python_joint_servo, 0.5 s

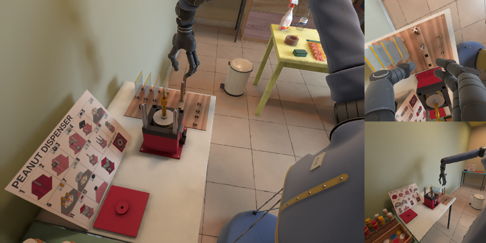R joints 140 35 -135 102 -71 36 -26, 756 -293 245, -1 0 -100, -99 12 1, 46, tips 0 -35 176, 15 33 178, -15 33 178. Torso joints 497. Base. Camera 402 451 788, 28 -61 -74, -89 -46 5
arm.servo_j([2.441, 0.610, -2.356, 1.780, -1.236, 0.630, -0.455])
arm.gripper.move(0.046)
arm.move_thumb(0.000, -0.035, 0.176)
arm.move_index(0.015, 0.033, 0.178)
arm.move_middle(-0.015, 0.033, 0.178)
torso.move(0.497)
base.move(0.000, 0.000, 0.000)

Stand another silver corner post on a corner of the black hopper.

arm.servo_j([2.369, 0.659, -2.379, 1.792, -1.192, 0.526, -0.469])
arm.move_index(0.015, 0.034, 0.178)
